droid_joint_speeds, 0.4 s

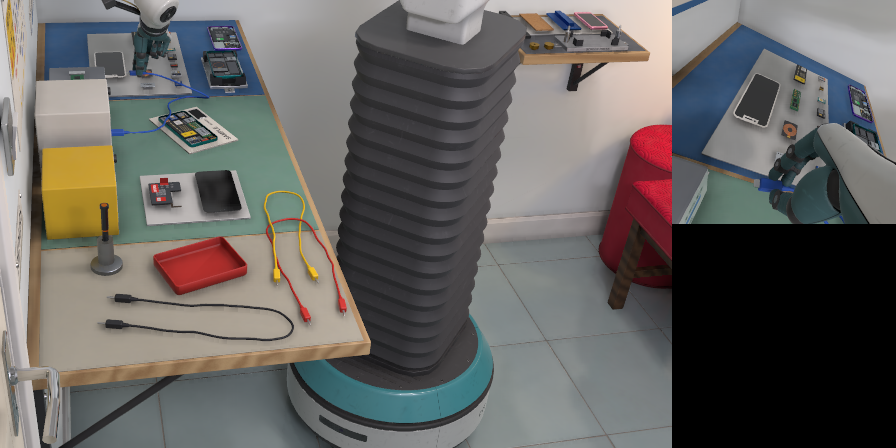R joints -3 71 82 -138 103 -39, 284 -607 87, 16 -12 -98, -84 -55 -7, 7, tips 14 35 124, 24 55 127, 7 58 125, -10 43 56, -22 42 51. Torso joints 436. Base. Camera 1844 668 1020, -75 -36 -56, -48 88 8

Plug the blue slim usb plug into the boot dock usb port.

[-0.02, 0.13, 0.18, -0.04, -0.07, 0.34, 1.00, 0.000, 0.000, 0.000, 0.000, 0.000, 0.000, 0.000, 0.000, 0.000, 0.000, 0.000, 0.000, 0.000, 0.000, 0.000, 0.000, 0.000, 0.000, 0.000]
